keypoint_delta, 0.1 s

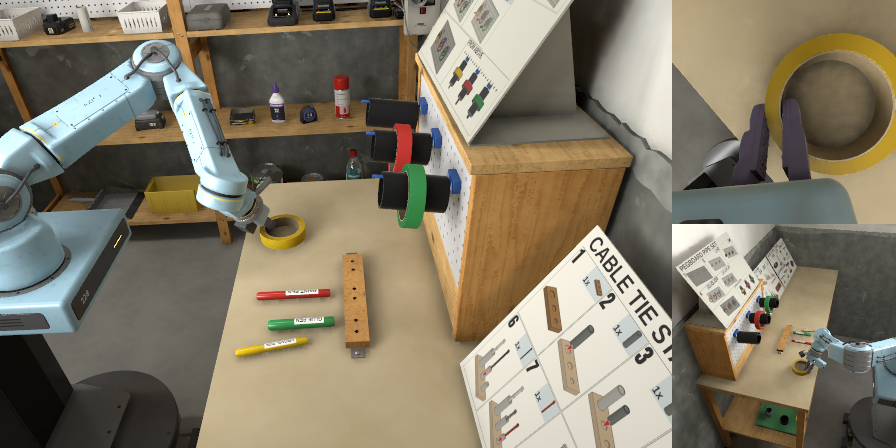R -181 622 894, 29 81 51, 87 0 -49, 12. Camera 643, -3 57 82, 100 5 0

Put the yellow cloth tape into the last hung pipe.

R500487500511500494489500506
